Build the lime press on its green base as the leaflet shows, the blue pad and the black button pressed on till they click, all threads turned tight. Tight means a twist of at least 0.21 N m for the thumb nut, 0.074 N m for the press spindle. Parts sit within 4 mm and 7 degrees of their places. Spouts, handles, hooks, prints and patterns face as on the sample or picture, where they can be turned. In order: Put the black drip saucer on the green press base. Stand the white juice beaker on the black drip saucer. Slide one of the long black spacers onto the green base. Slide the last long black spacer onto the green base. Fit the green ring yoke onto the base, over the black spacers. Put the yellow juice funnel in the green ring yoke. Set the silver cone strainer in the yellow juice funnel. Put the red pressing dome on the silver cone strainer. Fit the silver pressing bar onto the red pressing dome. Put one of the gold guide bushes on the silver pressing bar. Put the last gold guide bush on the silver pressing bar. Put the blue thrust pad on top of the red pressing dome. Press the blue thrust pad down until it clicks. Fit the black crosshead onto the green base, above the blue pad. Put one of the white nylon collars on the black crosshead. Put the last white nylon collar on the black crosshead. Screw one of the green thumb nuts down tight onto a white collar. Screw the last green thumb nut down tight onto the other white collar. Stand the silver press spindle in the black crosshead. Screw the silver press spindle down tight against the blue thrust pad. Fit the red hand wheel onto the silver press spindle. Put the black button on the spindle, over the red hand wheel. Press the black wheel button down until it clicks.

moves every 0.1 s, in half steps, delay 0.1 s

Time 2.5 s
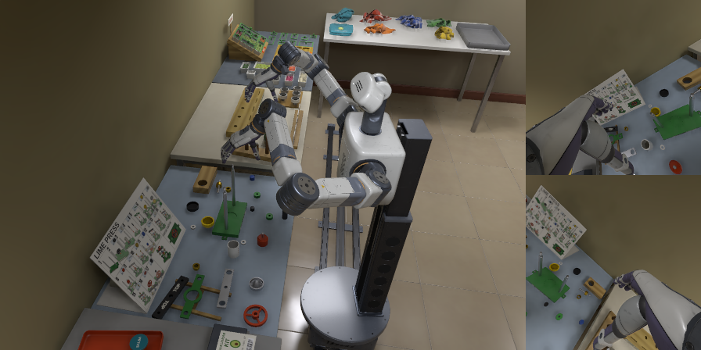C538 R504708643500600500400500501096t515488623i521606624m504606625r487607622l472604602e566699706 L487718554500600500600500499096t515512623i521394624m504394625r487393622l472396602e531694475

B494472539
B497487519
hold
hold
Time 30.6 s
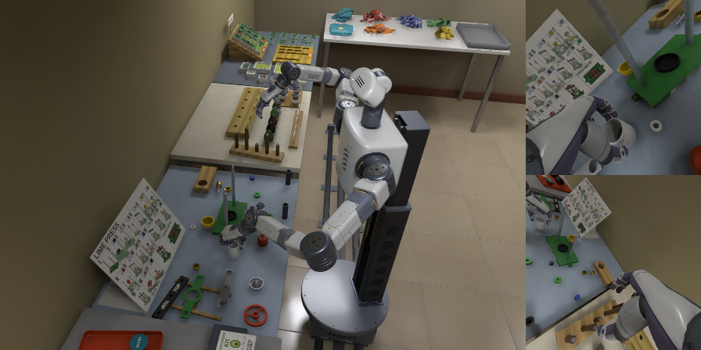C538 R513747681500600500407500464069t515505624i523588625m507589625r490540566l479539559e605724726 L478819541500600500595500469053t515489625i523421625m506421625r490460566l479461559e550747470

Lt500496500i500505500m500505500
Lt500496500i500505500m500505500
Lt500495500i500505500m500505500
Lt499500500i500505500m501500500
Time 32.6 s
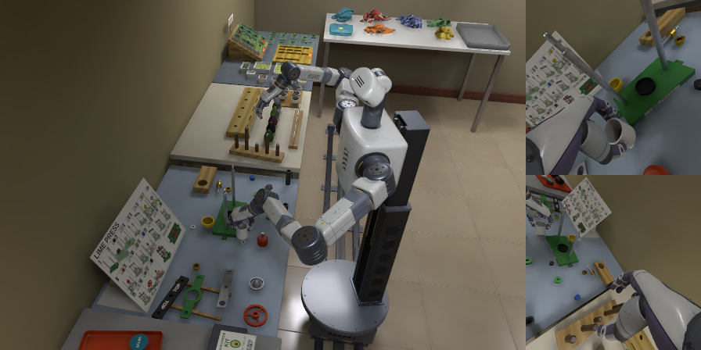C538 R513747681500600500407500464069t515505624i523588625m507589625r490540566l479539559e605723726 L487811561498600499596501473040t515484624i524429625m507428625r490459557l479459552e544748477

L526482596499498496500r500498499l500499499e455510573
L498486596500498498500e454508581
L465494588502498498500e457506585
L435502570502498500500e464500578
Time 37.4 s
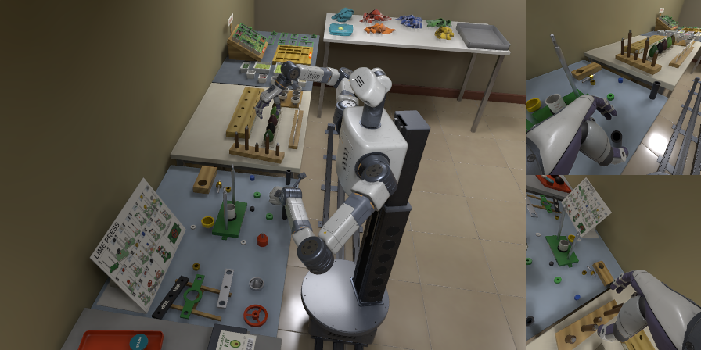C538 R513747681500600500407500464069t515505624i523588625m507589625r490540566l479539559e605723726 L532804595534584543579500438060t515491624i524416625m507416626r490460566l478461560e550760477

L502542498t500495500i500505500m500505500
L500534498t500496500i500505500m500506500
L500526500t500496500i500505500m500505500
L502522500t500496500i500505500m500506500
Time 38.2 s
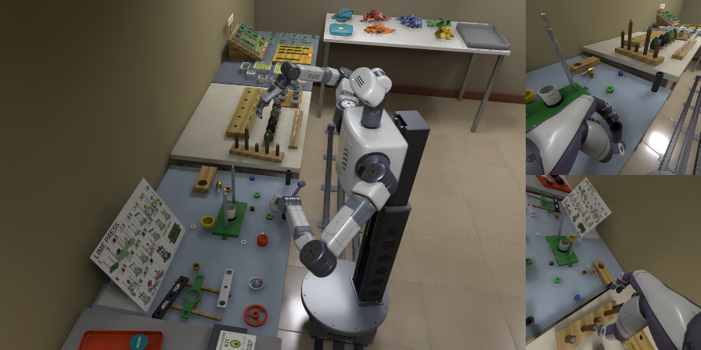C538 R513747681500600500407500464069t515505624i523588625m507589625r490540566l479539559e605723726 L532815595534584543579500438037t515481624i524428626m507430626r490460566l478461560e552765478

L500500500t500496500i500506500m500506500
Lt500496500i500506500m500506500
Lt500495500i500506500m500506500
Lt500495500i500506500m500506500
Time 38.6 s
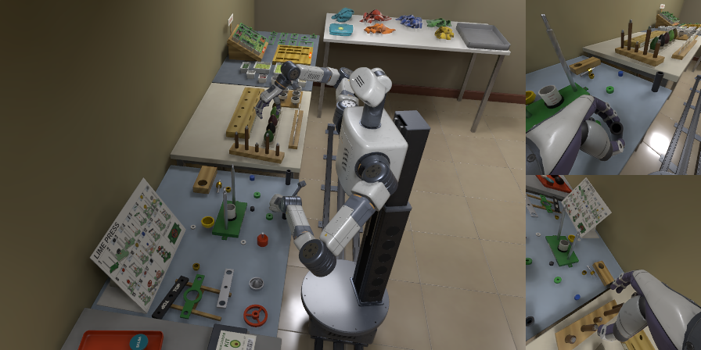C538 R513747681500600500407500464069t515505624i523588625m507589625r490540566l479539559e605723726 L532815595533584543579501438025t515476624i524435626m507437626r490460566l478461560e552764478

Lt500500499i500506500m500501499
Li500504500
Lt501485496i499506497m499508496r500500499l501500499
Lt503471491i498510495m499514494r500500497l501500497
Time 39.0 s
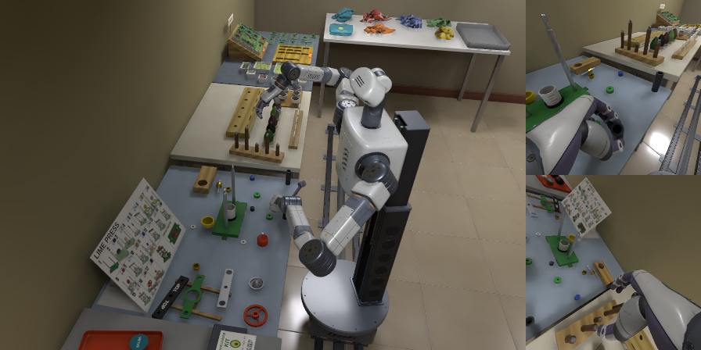C538 R513747681500600500407500464069t515505624i523588625m507589625r490540566l479539559e605723726 L532815595533584543579501438022t515477624i524440626m507439625r490460566l478461560e552764478

Li498510496
Li498511496r500500497l501500497
L500498500t502475492r500500497l501499497
L500484500m499513494
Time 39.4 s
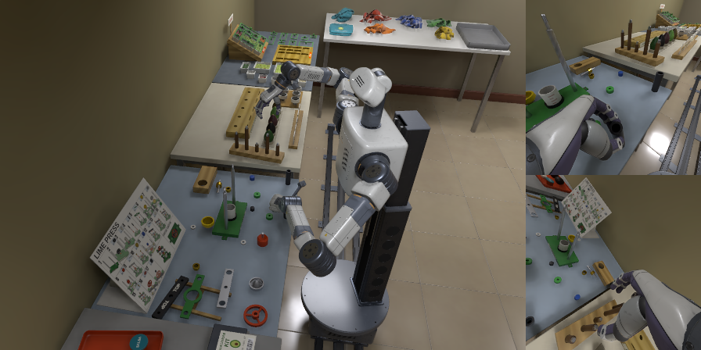C538 R513747681500600500407500464069t515505624i523588625m507589625r490540566l479539559e605723726 L532815595533584543579501438018t515473624i524440625m507440625r490460563l479461557e552764478

L500466500r500500497l500500498
L500436500r500500497l500500498
L498412500
L490396497
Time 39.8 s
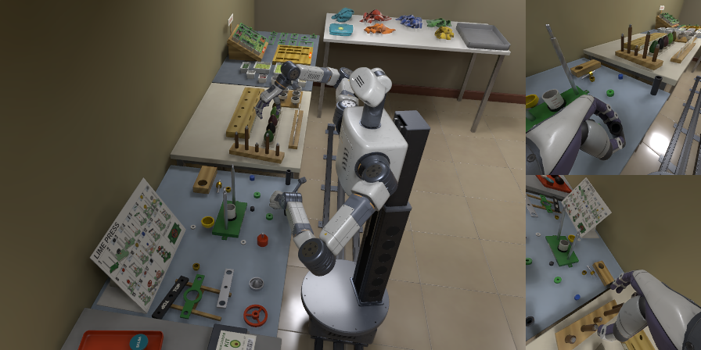C538 R513747681500600500407500464069t515505624i523588625m507589625r490540566l479539559e605723726 L532808595533584543579501438018t515473624i524440625m507440625r490460559l479461554e551762477

L477396491t502474491i498513495m499514493r500499498l500499499
L452410482500498500500t502472490i497514495m499515493
L429426475502496500500l500499499e486436484
L413444469502494500500t502476492i498512496m499514494r499499499l500499499e492446487
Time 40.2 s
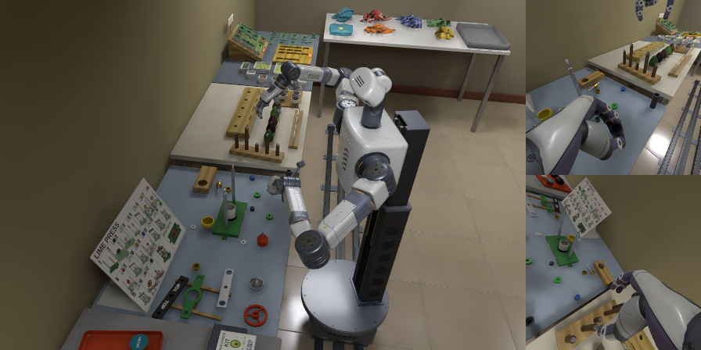C538 R513747681500600500407500464069t515505624i523588625m507589625r490540566l479539559e605723726 L527787593533584543579501439017t515473624i524440625m507440625r491460557l479460552e546750475

L403450466502492502500e496456487
L406450464500488502500
R500500500 L410442465498486502500t502475492r500498499
L415436467496484501500
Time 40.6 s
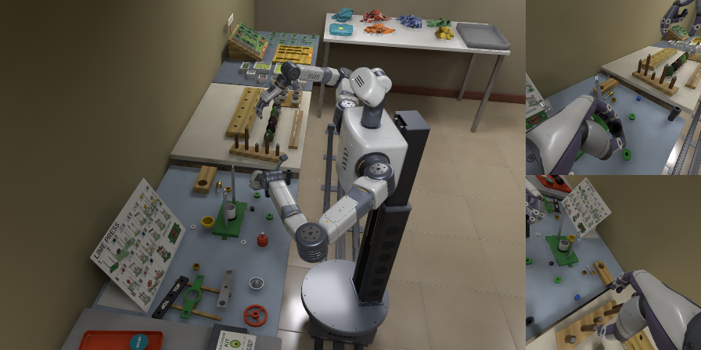C538 R513747681500600500407500464069t515505624i523588625m507589625r490540566l479539559e605723726 L508775586529584546583502444017t515473624i525441625m507441626r490459556l478459551e544740473

L419432470496484501500
L421428470496482501500
L421428470496482500500e482454514
L417432468494480499500e482450516
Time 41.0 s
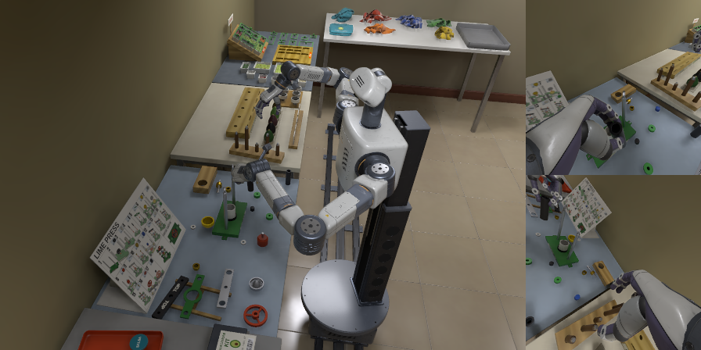C538 R513747681500600500407500464069t515505624i523588625m507589625r490540566l479539559e605723726 L490761580523585547589501454017t515473624i525441625m507440626r490457556l478459551e542732474

L417442468494482501500
L425462472496484501500
L438486478498488502500
L464498485498492502500
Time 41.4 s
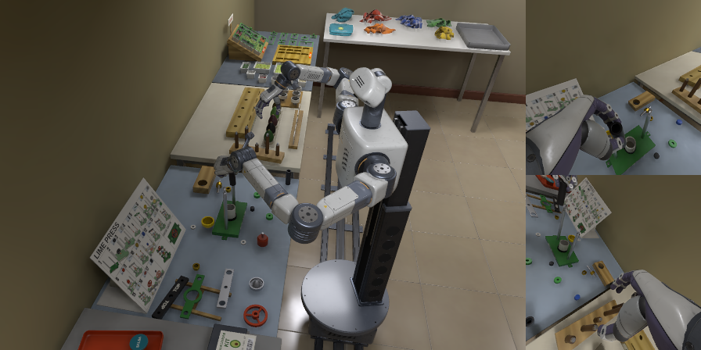C538 R513747681500600500407500464069t515505624i523588625m507589625r490540566l479539559e605724726 L475750574518587546593500464017t515473624i525441625m507440626r490457556l478459551e538724478

L487500494
hold
hold
L498504502496500503500
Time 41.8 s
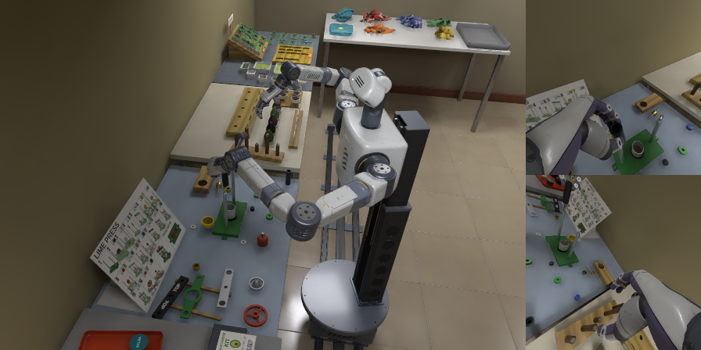C538 R513747681500600500407500464069t515505624i523588625m507589625r490540566l479539559e605724726 L468749571515588546595500469017t515473624i525441625m507440626r490457556l478459551e537724479

L496508501491500507500
L498524504491500507500
L500540502494500503500
L500544500496500501500t503475492m498514492
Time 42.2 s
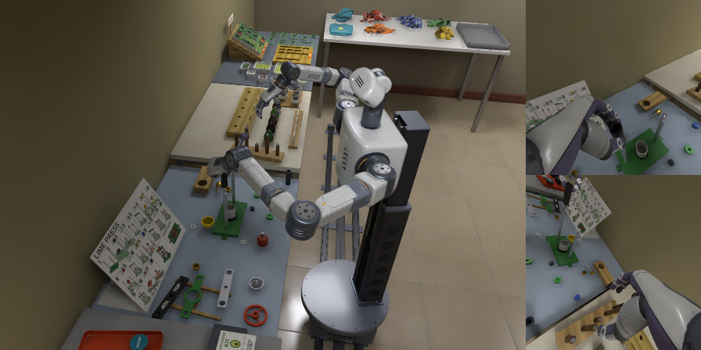C538 R513747681500600500407500464069t515505624i523588625m507589625r490540566l479539559e605724726 L468751572512590542595502469017t515473624i525441625m507440626r490457556l478459551e537724480

L500534500
L500522500
L500518500
Lt502473491i497512495m501514493
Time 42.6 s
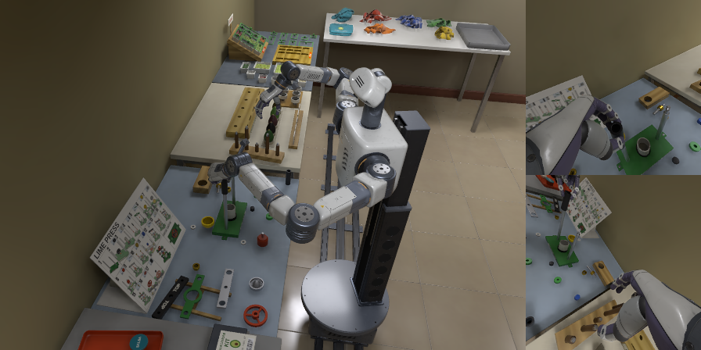C538 R513747681500600500407500464069t515505624i523588625m507589625r490540566l479539559e605724726 L468758572511591540595502469017t516473624i525441625m505441625r490457556l478459551e537727480

L500512500t502470489i497514494m501515492
Lt502467487i496515493m500517491
Lt501465486i496516493
L500508500
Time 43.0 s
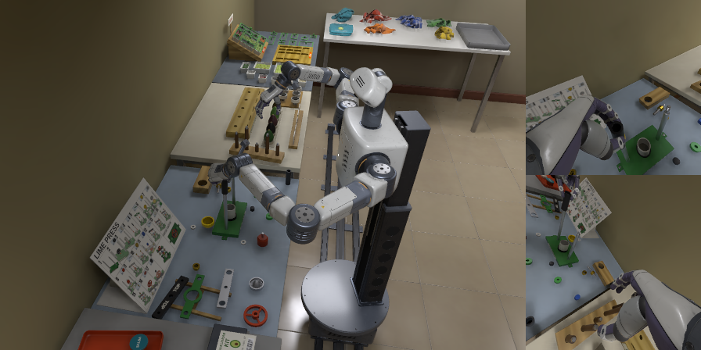C538 R513747681500600500407500464069t515505624i523588625m507589625r490540566l479539559e605724726 L468759572511591541595503469017t518473624i524441625m508441625r490457556l478459551e537727480

L500498500
L500488502e498486502
L500488502
L500492500t501472491i499512496m498515493l500499499
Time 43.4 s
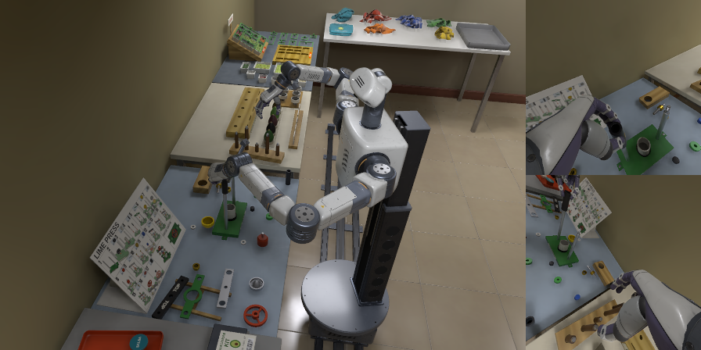C538 R513747681500600500407500464069t515505624i523588625m507589625r490540566l479539559e605724726 L468758572511591540595502469017t516473624i523441625m507441625r490457556l478459551e537726480

Lt500475492i499511496m498514493
hold
hold
L500506500500500502500
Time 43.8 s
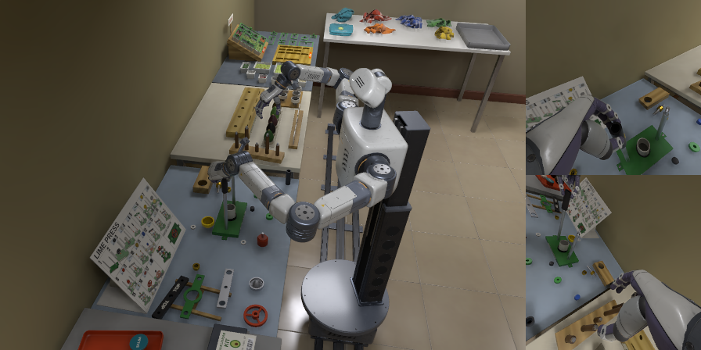C538 R513747681500600500407500464069t515505624i523588625m507589625r490540566l479539559e605724726 L468757572511591540595502469017t515473624i524440625m505441625r490457556l478458550e537725480

L500512500
L502516500502500502500
L500514500
L500508500
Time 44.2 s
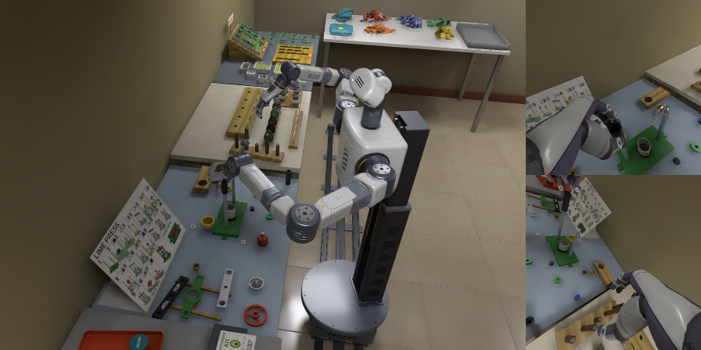C538 R513747681500600500407500464069t515505624i523588625m507589625r490540566l479539559e605724726 L468759572510591540595503469017t515473624i524440625m505441625r490457556l478458550e537727479

hold
hold
L500522500
L500544500
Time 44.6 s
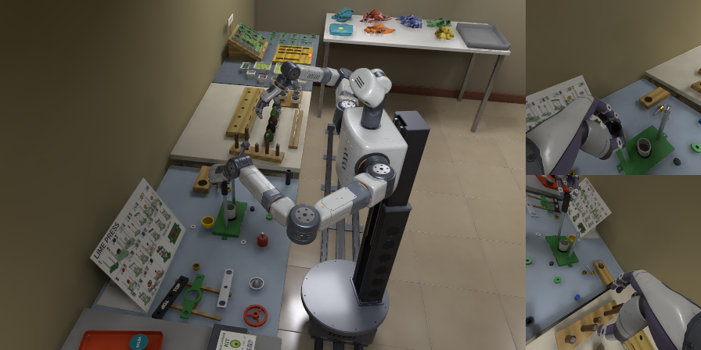C538 R513747681500600500407500464069t515505624i523588625m507589625r490540566l479539559e605724726 L468760572510591541595504469017t515473624i524440625m505441625r490457556l478458550e537727479

L500566498
L500578500
L500586500e504534502
L500586500
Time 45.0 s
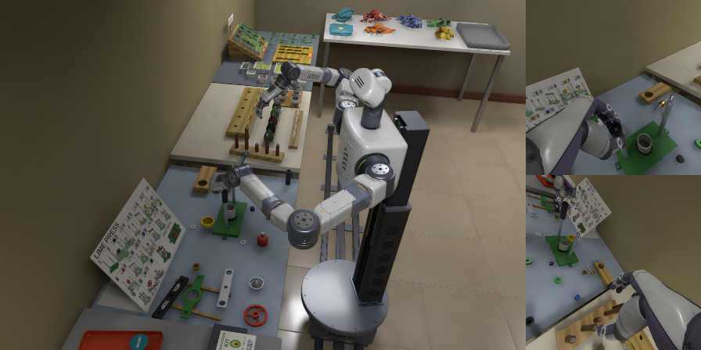C538 R513747681500600500407500464069t515505624i523588625m507589625r490540566l479539559e605724726 L468772572510591541595504469017t515473624i524440625m505441625r490457556l478458550e538734479

L500582500
L502586500
L500584500
L500584500t500476492m500515492
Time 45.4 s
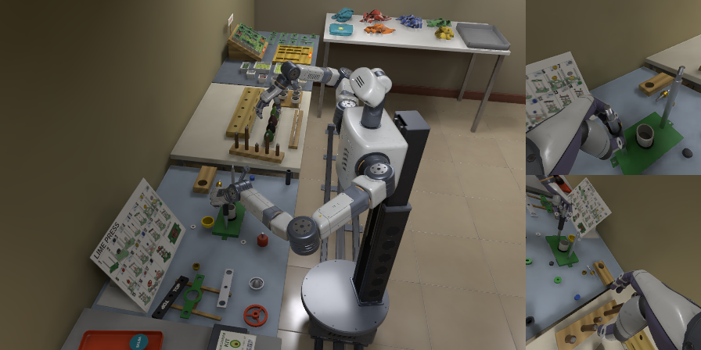C538 R513747681500600500407500464069t515505624i523588625m507589625r490540566l479539559e605723726 L468790572510591541595504468017t515473624i524440625m505441625r490457556l478458550e539742480

L500576500e503530510
L500564500
L500544500t500474492i498512496m501516492
L500530500t500476492i498511496m501515492
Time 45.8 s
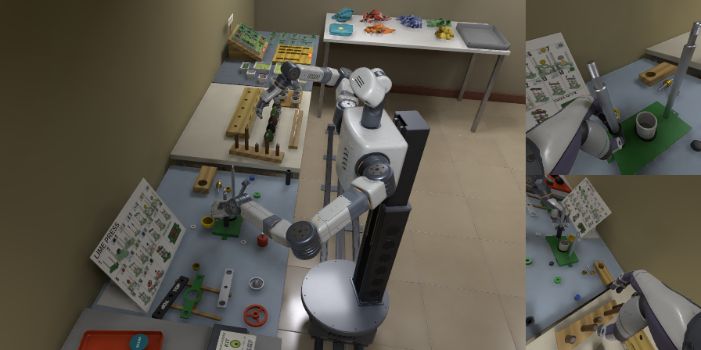C538 R513747681500600500407500464069t515505624i523588625m507589625r490540566l479539559e605723726 L468805572510591541595504468017t515473624i524440625m505441625r490457556l478458550e539749482

L500514500
Lt501475492m498514493
L500502500498500500500t501473491i497511496
Lt502470489i497513495m498517491
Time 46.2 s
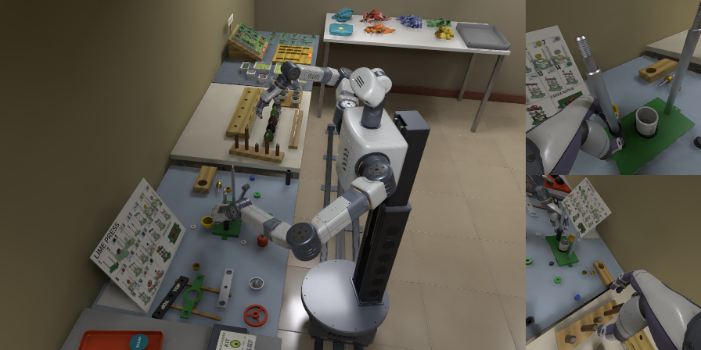C538 R513747681500600500407500464069t515505624i523588625m507589625r490540566l479539559e605723726 L468810572510591541595504469017t514473624i524441625m507441625r490457556l478458550e540751483

Lt503467487i497515494m499518490l500500501
Lt502474491i498512495m500515492
L500500498t500491498i500504499m501505498l501500500
Lt500502500i500499500m501499500l500500499
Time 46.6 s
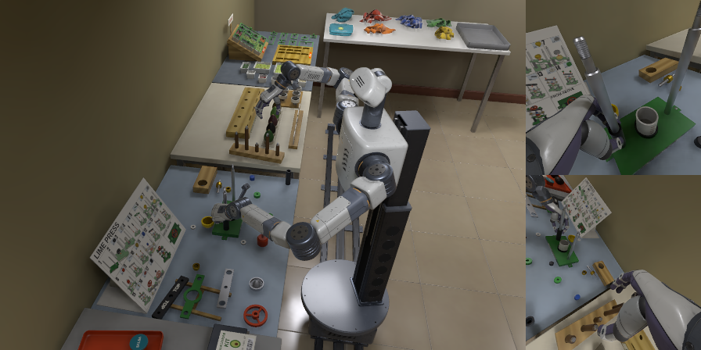C538 R513747681500600500407500464069t515505624i523588625m507589625r490540566l479539559e605723726 L468810572510591540595504468017t514473624i523441625m505441625r490457556l478458551e540751483

L500498500t500504500i500497500m500497500
Lt500505500i500495500m500495500
Lt500515500i500481500m500480500r500502504l500500503
L500494498t500512500i500482500r500501504l501502503
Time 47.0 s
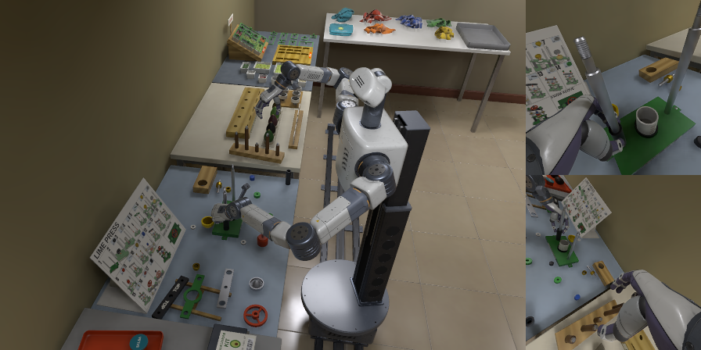C538 R513747681500600500407500464069t515505624i523588625m507589625r490540566l479539559e605723726 L468810572510591540595503468024t514477624i523437625m505438625r490457556l477458550e540751483

L498472488t501507500i500487500m501487500r500502507l501502505
L493444477i500496500l501502506
L493416475500498500500t501499500r500500504
L496400481500496500500t500499500r500500502l501501504e503448474
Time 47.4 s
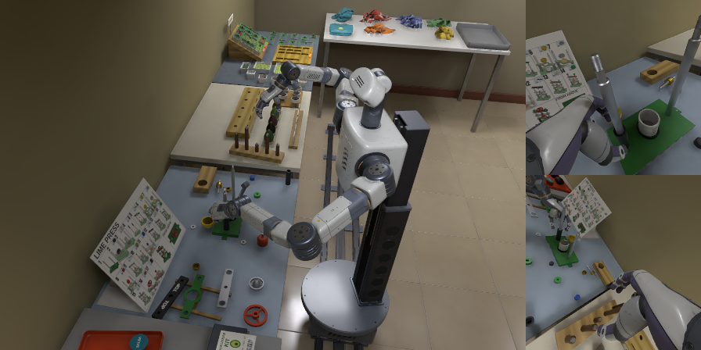C538 R513747681500600500407500464069t515505624i523588625m507589625r490540566l479539559e605723726 L467804569510591540595504469052t515487624i523420626m506420625r490459562l478460556e540748481

L498388488502494500500r500500502e501442478
L497386494502494500500
L502388498500494500500r500500502
L507392507500496500500
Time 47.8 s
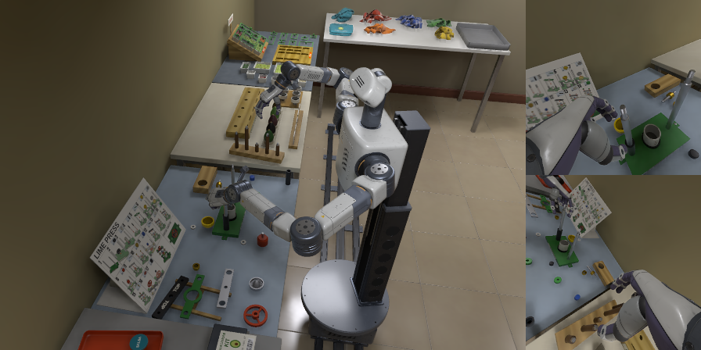C538 R513747681500600500407500464069t515505624i523588625m507589625r490540566l479539559e605723726 L466781566508591541596504472052t515486624i523420626m506420625r490459565l479461559e540737476

L526408531504500499500
L543434556506506497500e489470511
L557476576506510497500e486488516
L562508582506512497500e483504522
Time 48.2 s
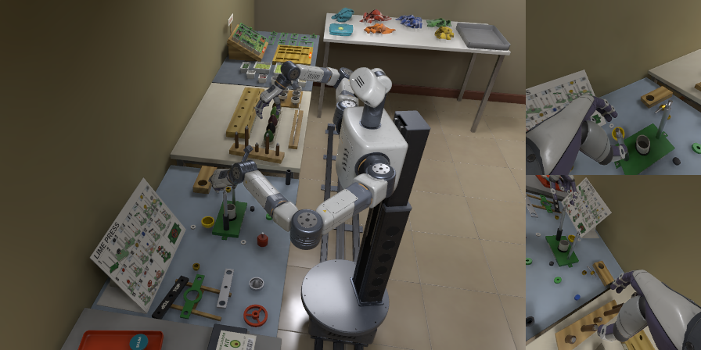C538 R513747681500600500407500464069t515505624i523588625m507589625r490540566l479539559e605723726 L471763572509590543596504473052t515486624i523420626m506420625r490459566l479461560e539729477

L564536585507514495500
L562544582507514495500
L562550582506514497500
L561548580506512497500
